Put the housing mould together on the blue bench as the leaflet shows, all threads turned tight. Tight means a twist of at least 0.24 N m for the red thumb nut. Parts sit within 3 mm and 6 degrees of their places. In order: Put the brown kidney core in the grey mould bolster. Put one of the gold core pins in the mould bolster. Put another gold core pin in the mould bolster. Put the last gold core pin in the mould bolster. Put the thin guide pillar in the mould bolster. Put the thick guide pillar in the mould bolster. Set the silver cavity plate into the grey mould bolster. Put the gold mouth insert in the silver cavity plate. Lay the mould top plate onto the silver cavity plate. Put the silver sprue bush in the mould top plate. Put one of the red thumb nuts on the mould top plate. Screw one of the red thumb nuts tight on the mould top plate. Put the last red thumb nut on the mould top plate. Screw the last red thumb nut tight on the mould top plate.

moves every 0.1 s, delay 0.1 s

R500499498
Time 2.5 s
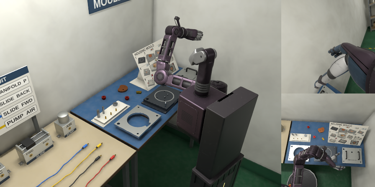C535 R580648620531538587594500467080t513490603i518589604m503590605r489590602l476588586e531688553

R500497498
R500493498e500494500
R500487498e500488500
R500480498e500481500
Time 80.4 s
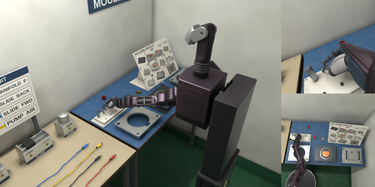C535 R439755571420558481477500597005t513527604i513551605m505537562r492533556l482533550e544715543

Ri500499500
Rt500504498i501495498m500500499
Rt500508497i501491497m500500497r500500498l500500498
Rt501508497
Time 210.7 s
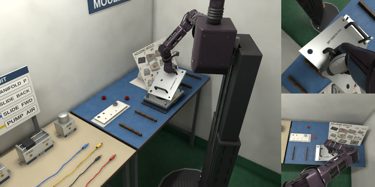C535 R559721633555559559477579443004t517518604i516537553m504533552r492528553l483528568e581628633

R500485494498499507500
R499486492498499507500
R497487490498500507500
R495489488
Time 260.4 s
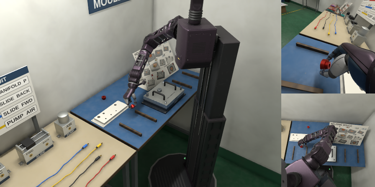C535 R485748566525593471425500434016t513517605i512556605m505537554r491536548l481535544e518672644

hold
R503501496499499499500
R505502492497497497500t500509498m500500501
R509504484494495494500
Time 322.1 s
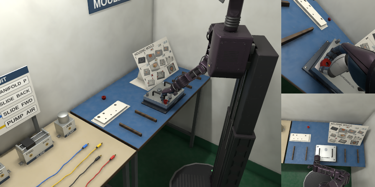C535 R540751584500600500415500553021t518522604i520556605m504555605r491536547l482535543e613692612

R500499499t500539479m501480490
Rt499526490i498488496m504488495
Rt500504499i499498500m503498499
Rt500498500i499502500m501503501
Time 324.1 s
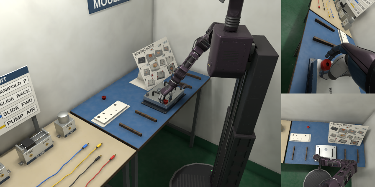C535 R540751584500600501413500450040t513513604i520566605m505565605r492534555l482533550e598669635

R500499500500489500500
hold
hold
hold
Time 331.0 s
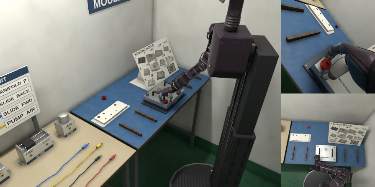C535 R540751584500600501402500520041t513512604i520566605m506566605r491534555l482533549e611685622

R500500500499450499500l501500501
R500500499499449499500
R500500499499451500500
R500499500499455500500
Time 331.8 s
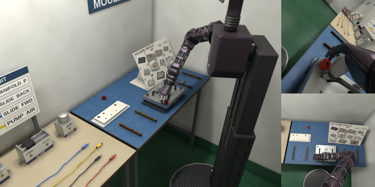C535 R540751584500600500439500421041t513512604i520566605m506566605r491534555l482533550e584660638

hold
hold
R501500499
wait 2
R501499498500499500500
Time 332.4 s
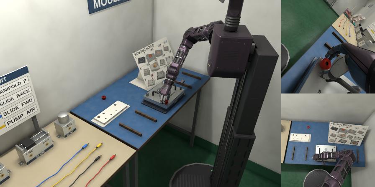C535 R540752584500600500440500420041t513512604i520566605m506566605r491534555l482533550e583660638

R502499498
hold
hold
hold
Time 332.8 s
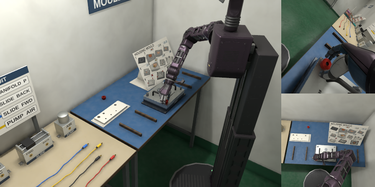C535 R540751584500600500440500420041t513512604i520566605m506566605r491534555l482533550e583660638

hold
hold
R501499499
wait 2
Rt500501500i499499500m500499500
Rt500505500i499495500m500495500
Ri500495500
Rt500505500i500495500m500495500
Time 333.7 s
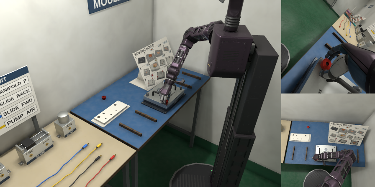C535 R541751584500600500440500420033t513516605i520562605m506562605r491534555l482533550e583659638

Rt500504500i500496500m500495500
Rt500504500i500496500m500495500
Rt500504500i500495500m499500500
Rt500504500i500501500m500501500
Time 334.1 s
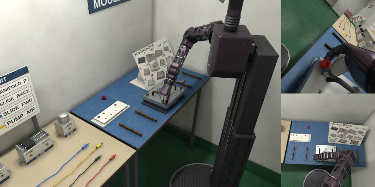C535 R541751584500600500440500420026t513520605i520559605m505559606r491534555l482533550e583659638

Rt501509498i499496499m500494498
Rt502525491i498487496m500485494r500500498l500500498
Rt504537482i497479493m499478490
Rt505538480i497478492m499477489r500500497
Rt505538479m498476489l501500498
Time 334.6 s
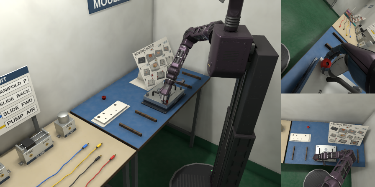C535 R541751584500600500440500420022t513523604i519557605m506559605r491534554l482533548e583659638

Ri498478492r500500498
Rt505539479m494477490r500500498l501500498
Ri497480492r500500498l500500498
R500500498500506500500
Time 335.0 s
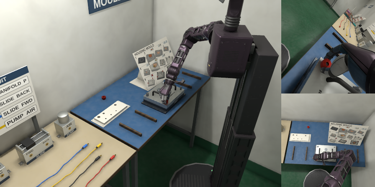C535 R541751584500600500440500420021t513523604i520556605m505558605r492534551l483533546e583660638

R499500499500515500500r500500498l500500498
R499500500500522500500
R499500500501525500500
R499500501501519500500t503539479m503479490r500501498l500501499
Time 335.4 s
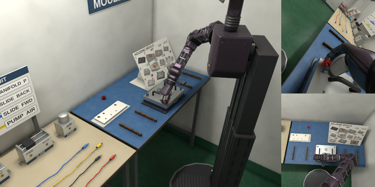C535 R541751583501600499424500435020t514523604i518556605m502557605r492534549l482533544e595667636

R499500501501510500500
hold
hold
R501500500500500501500
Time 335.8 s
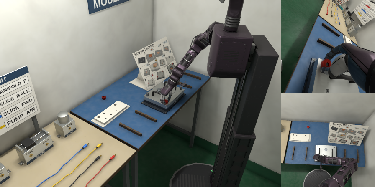C535 R541751583501600500416501445021t513522604i519556605m509558605r492534548l482534543e599669635

R500500500500503500500
R500500500500507500500
R500500500500509500500
R500500501500509500500i498481493m495477489r500501499l500501500
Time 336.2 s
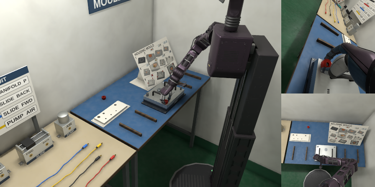C535 R541751583500600500413500451021t512523604i519556605m509558605r492534548l482534543e601671634

R500500501501506500500
hold
Rt507539479m494475488r500501500
hold
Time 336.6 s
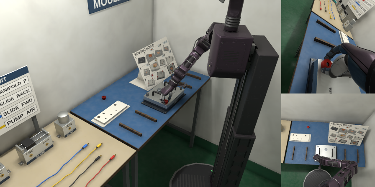C535 R541751583500600500409500457021t510523604i520555605m510558606r492535547l482535543e603673633

Rt506530487i498486495m496480491
Rt502511497i500495499m500493498
R499500502t501499500i500501500m501501500r500499500
Rt500497500i499503500m502503500
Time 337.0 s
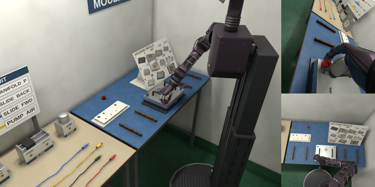C535 R541751583500600500410500457023t511522604i521556605m509560606r492536547l482535543e603672633

Rt500495500i499505500m502504500
Rt501489500i499510500m499508499r500499502l500498502
Rt501492500i499511500r500499505l500499502
Ri499506500m497502499l500499505
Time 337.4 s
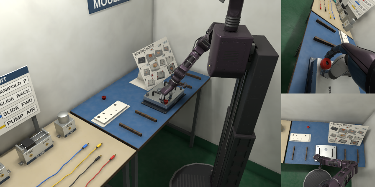C535 R541751584500600500409500458041t511513604i520566605m509568605r492534549l482534545e603672633

R500500498500498500500t501500500i500499500m497498500
R500500497499489500500r500500502l500500502
R500500498500479500500l500500501
R499500499500474500500r500500502l500500501
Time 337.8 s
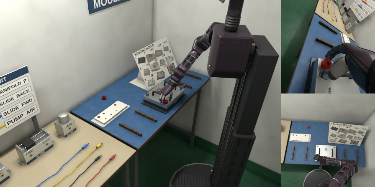C535 R541751583500600500417500445040t512513604i520566605m506566605r492534553l482534548e599670635

R499499500500475500500r500500502l501499502
R499499500500484500500
R500499500
hold
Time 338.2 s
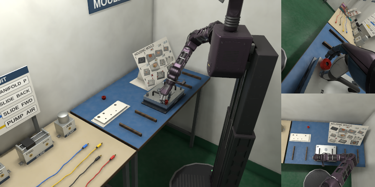C535 R540751584500600500432500427040t512513604i520566605m506566605r492534555l482533550e590664637

hold
Rt500505500i500495500m500495500
hold
R499500499i500495500m500495500
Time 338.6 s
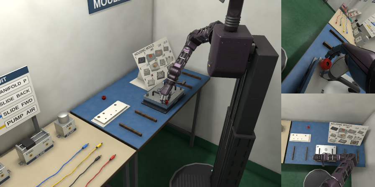C535 R541751584500600500432500427033t512516604i520562605m506562605r492534555l482533550e590664637

Rt500504500i500495500m500495500
Ri500495500m500495500
Rt500503500i500495500m500495500
Rt501506499i499497499m500496499
Rt502523493i498489496m499489495r500500499l500501498
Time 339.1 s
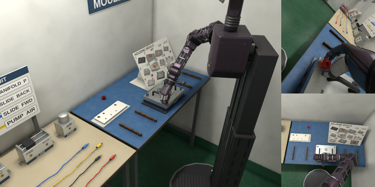C535 R540751584500600500432500427026t513519604i520557605m506558606r492534555l482533550e590664637

Rt504536484i498482493m499482491r500500497l500500498
Rt505539480i498480492m499480490
R500499499t504536483i497480493m499481491l501500498
Rt503537482m499480491r500500498
Rt503538480i496479492m499479490r500500498l501500498
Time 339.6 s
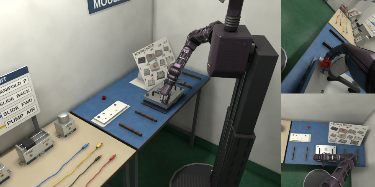C535 R541751584500600500432500427022t514522604i519556605m505557605r492534552l483533547e590664637

Rt502532486i498482494m500482493r500500498l500500498
Rt501528489i499485495m499485494r500500498l500500498
Rr499500498l500500498
R500499499500502500500t502532486i498483494m498483492r499501498l500501498
R500500499500506499500t502536483i498481493m499481491
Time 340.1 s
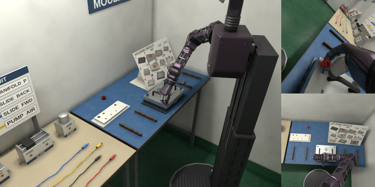C535 R541751584500600500431500427022t513522604i520556605m505557605r492534549l482533544e590664637

R500500499500511500500t502534484r500501499
R500499499500515500500t502531487i497484495m499483493r500501499l500501499
R500499499500517500500t502530487i496485495
R500499499500516500500t504529488i497486495m498484493r500501499
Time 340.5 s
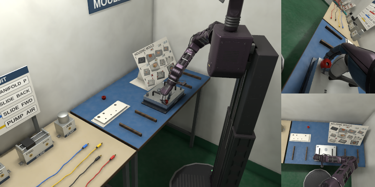C535 R541751583501600499419500442022t509522604i520555605m505558605r492535547l482535543e597669636

R499500500500513500500t507532486i498485494m500481491r500501499
R499500501500510500500t510535483i497483493m500479490
R499499501t511538480i496482493m498477489
Rt512538480
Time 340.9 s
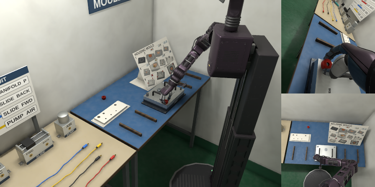C535 R541751583501600499411500454021t507522603i521554605m509558605r492536547l482535542e602672634

hold
Rt513539480m494477489
R500499501501501500500
R499499500501503500500
R499500501501506500500
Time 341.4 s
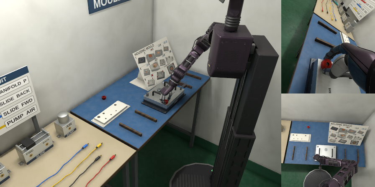C535 R541751583500600499411500455021t508522604i521554605m509558605r492536547l482535542e602672633

R499499501500510500500t514539479m495476488
R499499501500513500500
R499500501501513500500
R499499502501510500500t515539478m495475487
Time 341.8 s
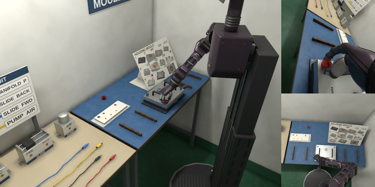C535 R541751583500600499406500467020t508523604i521553605m510558605r492536547l482535542e605674632

hold
Rt517539479
R499500503501502500500m499476488
hold
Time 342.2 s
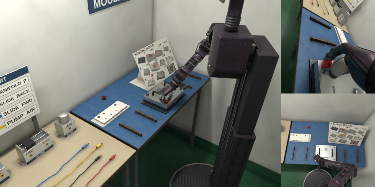C535 R541751583500600499404500472021t511522604i520553605m506559606r492536547l482535542e607676630

R499500503
Rt513539478i496482492m495475486
R500500501500505500500
R499500501500508500500
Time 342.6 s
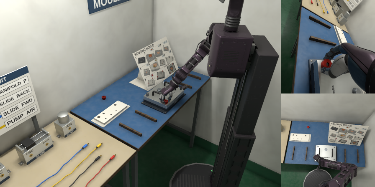C535 R541751583500600499403500474021t512522604i520553605m505559605r492536547l482535542e608677630

R499500503501511500500t513539478m500476488
R499500504501511500500
R499500504501508500500
Ri497481492m505481491
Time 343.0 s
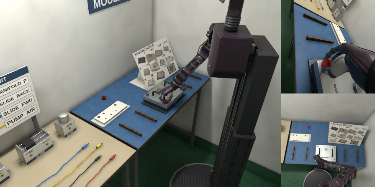C535 R541751583500600499401500485019t513523604i521555605m498556605r492536547l482535542e610679627

hold
Rt511538479i495480492
Rt508529487i495484494m503484493
Rt502511497i498494498m501494498
Rt500499500i501500500m499500500
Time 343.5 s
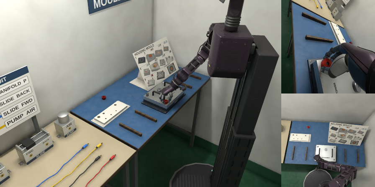C535 R541751584500600500401500486020t514523604i523555605m502557605r492536547l482535542e610679627

Rt500497500i500503500m499503500
Rt500495500i499505500m498504500
Rt500487500i498513500m500513500r500499503l500499503
Rt499488500i498513499m503509500
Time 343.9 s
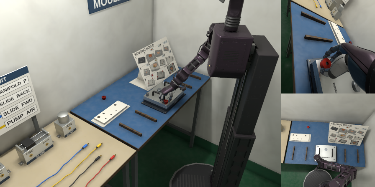C535 R541751584500600500401500487029t513519604i524560605m500561605r492536547l482535543e611679627

Rt499493500i497509500m504505500r500499506l500499505
Ri498502500m504500500r500499503l500499502
Ri498498500m502500500
R500499499i499498500r500500502l500500501
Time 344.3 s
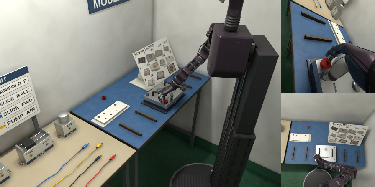C535 R541751584500600500401500487047t513509604i521570605m504568605r492534552l482533547e610680627

R500496499r500500503
R500492499r500500502
R500485499501500501500r500500502l501500502
R499480499502501503500
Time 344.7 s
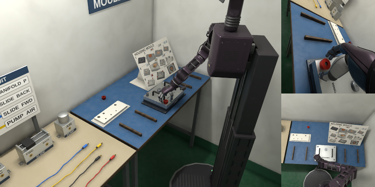C535 R541749584500600500401500487046t513509604i520569605m505569605r492534554l482533548e611678628

R499476500504503508500
R498474501507504514500
R496475503510505519500
R492477505512507522500
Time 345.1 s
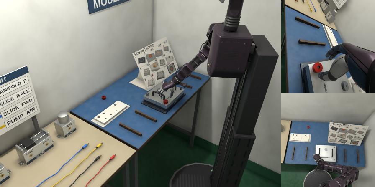C535 R540739585486599507401487490046t513509604i520569605m505569605r492534555l482533550e617678627

R488482508513508524500
R485487511514508525500e520518474
R483493513516507524500e514520471
R481497514516507523500e508521470
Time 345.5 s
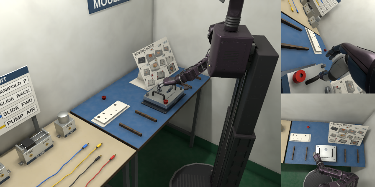C535 R534732590457586527410456495046t513509604i520569605m505569605r492534555l482533550e625685617

R482499513515507521500e502520472
R483499511514506519500e495517477
R487499508511505514500
R491499504507503509500
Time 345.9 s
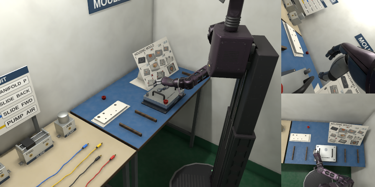C535 R526730596439563548425434492046t513509604i520569605m505569605r492534555l482533550e624692608

hold
R499499500
hold
hold
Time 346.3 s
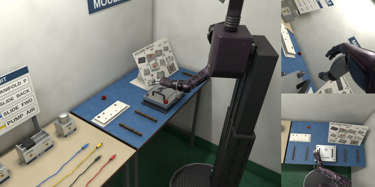C535 R525730597437558551429431490046t513509604i520569605m505569605r492534555l482533550e624693607

B501499501
B506495506
B517488516
R497501501500500500500 B529479528
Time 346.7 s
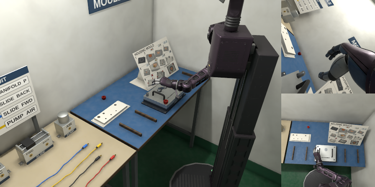C535 R523729597436558551429430489046t513509604i520569605m505569605r492534555l482533550e620693609

B540472539
B547467546
B550465549
B550465550
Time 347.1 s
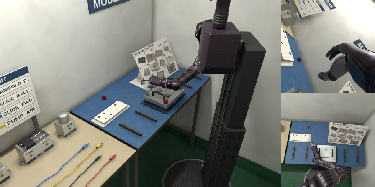C535 R500730600431558543430431481046t513509604i520569605m505569605r492534555l482533550e592693624

B546468546
B540472539
B529479529
B517488517
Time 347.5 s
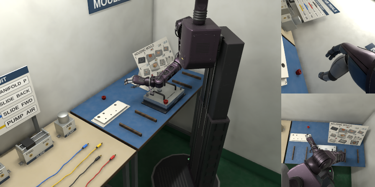C535 R475730600426558534433431473046t513509604i520569605m505569605r492534555l482533550e567693634

hold
hold
hold
hold
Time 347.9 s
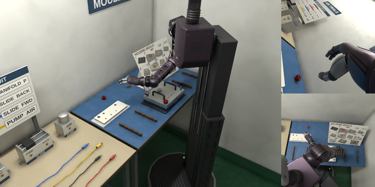C535 R472729598425558533434431472046t513509604i520569605m505569605r492534555l482533550e564693635

hold
hold
hold
hold
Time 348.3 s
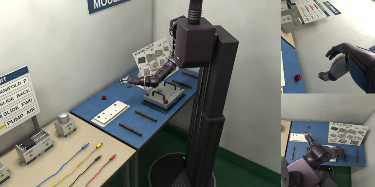C535 R471730599425558533434431472046t513509604i520569605m505569605r492534555l482533550e564693635

R495501501499502497500
R487503505497504494500
R475504509494507489500
R465505513492510484500
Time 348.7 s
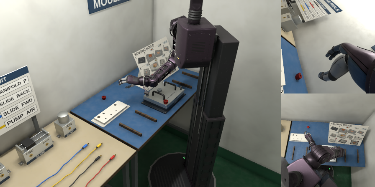C535 R468731601430563534429434476046t513509604i520569605m505569605r492534555l482533550e562694634

R457504516489512481500e462503497
R453504518487513479500
R452508519485513478500
R454514518484513479500
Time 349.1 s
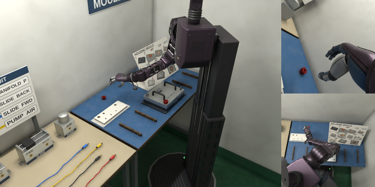C535 R451734608456584532412453500046t513509604i520569605m505569605r492534555l482533550e544694632

R461523516483514480500
R467531513482514481500
R476536509483513483500
R484535507484511486500
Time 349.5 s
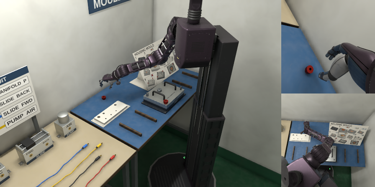C535 R436745614486598515405482525046t513509604i520569605m505569605r492534555l482533550e525692625

R491528505488508490500
R496518502492506494500
R499508500496503497500
R501502499499501499500
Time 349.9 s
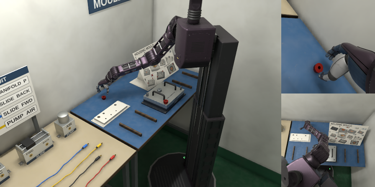C535 R433756616500600500407500537046t513509604i520569605m505569605r492534555l482533550e518691621

hold
hold
R501503500
R501508501
